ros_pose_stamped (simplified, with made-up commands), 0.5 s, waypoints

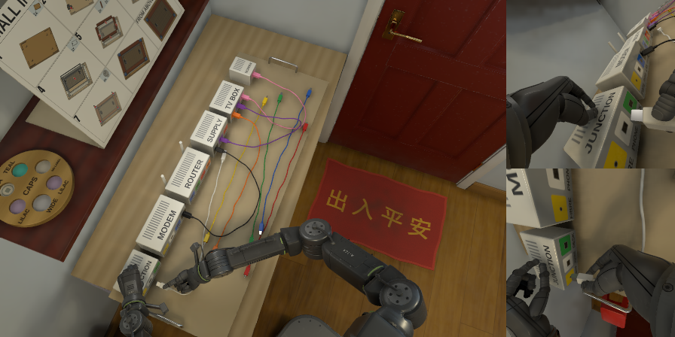R 597 125 74, 41 91 -6, 13 -12 -98, 2, tips 12 29 105, 13 50 106, 5 37 53, -9 36 48, -18 35 43. L 693 156 87, 41 -25 -88, -75 46 -48, 0, tips 13 -37 102, 13 -51 105, 6 -37 62, -8 -34 55, -18 -33 50. Base. Camera 294 129 1397, 25 -33 -91, -76 -65 3
right_pose: {position: {x: 0.5970, y: 0.1254, z: 0.0743}, orientation: {x: -0.722, y: 0.090, z: -0.200, w: 0.656}}
right_gripper: {position: 0.0023}
right_thumb: {thumb_x: 0.0118, thumb_y: 0.0289, thumb_z: 0.1047}
right_index: {index_x: 0.0130, index_y: 0.0501, index_z: 0.1061}
right_middle: {middle_x: 0.0053, middle_y: 0.0374, middle_z: 0.0531}
right_ring: {ring_x: -0.0086, ring_y: 0.0361, ring_z: 0.0477}
right_little: {little_x: -0.0183, little_y: 0.0351, little_z: 0.0430}
left_pose: {position: {x: 0.6928, y: 0.1561, z: 0.0874}, orientation: {x: -0.475, y: 0.845, z: -0.214, w: 0.121}}
left_gripper: {position: 0.0000}
left_thumb: {thumb_x: 0.0135, thumb_y: -0.0373, thumb_z: 0.1018}
left_index: {index_x: 0.0131, index_y: -0.0507, index_z: 0.1050}
left_middle: {middle_x: 0.0056, middle_y: -0.0368, middle_z: 0.0623}
left_ring: {ring_x: -0.0081, ring_y: -0.0335, ring_z: 0.0554}
left_little: {little_x: -0.0179, little_y: -0.0328, little_z: 0.0504}
base: {forward: 0.0000, left: 0.0000, turn_left: 0.000}

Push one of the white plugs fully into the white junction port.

right_pose: {position: {x: 0.6108, y: 0.1286, z: 0.0514}, orientation: {x: -0.708, y: 0.172, z: -0.192, w: 0.657}}
right_gripper: {position: 0.0000}
right_thumb: {thumb_x: 0.0136, thumb_y: 0.0433, thumb_z: 0.1000}
right_index: {index_x: 0.0153, index_y: 0.0352, index_z: 0.1010}
right_middle: {middle_x: 0.0053, middle_y: 0.0373, middle_z: 0.0529}
right_ring: {ring_x: -0.0089, ring_y: 0.0355, ring_z: 0.0484}
right_little: {little_x: -0.0181, little_y: 0.0351, little_z: 0.0428}
left_pose: {position: {x: 0.6929, y: 0.1557, z: 0.0796}, orientation: {x: -0.475, y: 0.846, z: -0.211, w: 0.119}}
left_gripper: {position: 0.0274}
left_thumb: {thumb_x: 0.0120, thumb_y: -0.0032, thumb_z: 0.1056}
left_index: {index_x: 0.0127, index_y: -0.0507, index_z: 0.1049}
left_middle: {middle_x: 0.0056, middle_y: -0.0369, middle_z: 0.0617}
left_ring: {ring_x: -0.0081, ring_y: -0.0334, ring_z: 0.0554}
left_little: {little_x: -0.0178, little_y: -0.0329, little_z: 0.0505}
base: {forward: 0.0000, left: -0.0002, turn_left: 0.001}
